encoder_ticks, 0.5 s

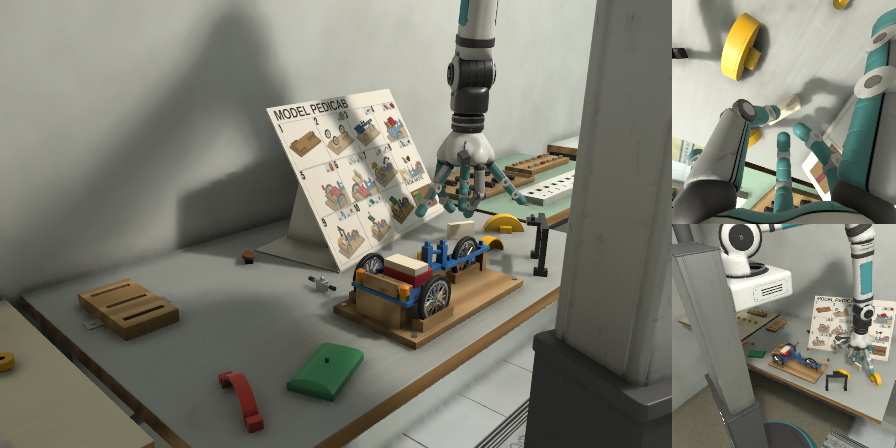R joints 20 73 98 1 8 -19, 484 -150 63, 0 0 -100, 100 -4 0, 25, tips 0 -21 147, 113 -37 129, 12 16 146, -12 16 146, -111 -36 131. Torso joints 976. Base. Camera -407 510 388, 87 -38 -31, -41 -91 0
2272,2879,3169,2061,2142,1837,25,0,-21,147,113,-37,129,12,16,146,-12,16,146,-111,-36,131,976,0,0,2048

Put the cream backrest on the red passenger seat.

2274,2929,3123,2059,2138,1851,25,0,-21,146,113,-37,129,12,17,146,-12,16,146,-113,-37,129,976,0,0,2048
